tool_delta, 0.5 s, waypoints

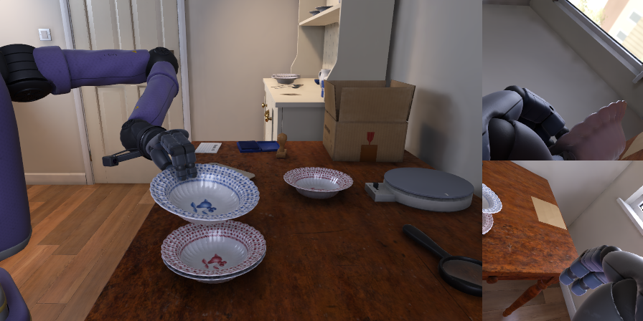R -403 40 439, 0 100 0, 69 0 -72, 83, tips 17 -11 104, 26 92 107, 7 92 107. L -93 195 522, 52 59 -62, -38 81 45, 0, tips 17 -38 101, 26 -50 105, 7 -50 105. Camera 331, 0 31 95, 100 0 0

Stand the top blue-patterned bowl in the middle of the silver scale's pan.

R500500500500500500500 L397588367500501501501t502483492i500521487m500511494
